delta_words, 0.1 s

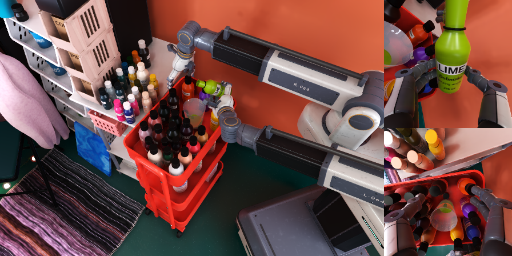R -52 846 804, -18 98 11, 65 4 76, 89, tips 0 -54 146, 12 52 147, -12 52 147. L 103 835 725, -9 33 94, 47 -82 33, 47, tips 0 37 145, 12 -27 147, -12 -27 146. Camera 1763, 0 83 55, 100 0 0

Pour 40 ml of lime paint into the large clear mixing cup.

R right 0 tipaway 0 open 1t500500500i500500500m500500500 L right 0 close 15t500466489i500527490m500526491
